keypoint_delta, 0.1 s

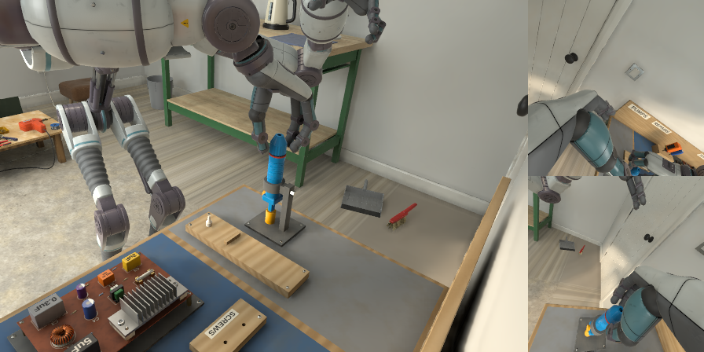R 51 291 635, 0 100 -2, 90 0 43, 40, tips 21 28 153, 33 88 155, 9 88 154. L 183 87 867, -42 40 -81, -90 -27 33, 119, tips 21 14 152, 30 -130 154, 6 -130 154. Camera 488, 4 50 86, 100 -8 0

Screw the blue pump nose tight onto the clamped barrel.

R501501500506500484491500522t500500500i501500500m500500500 L500500501
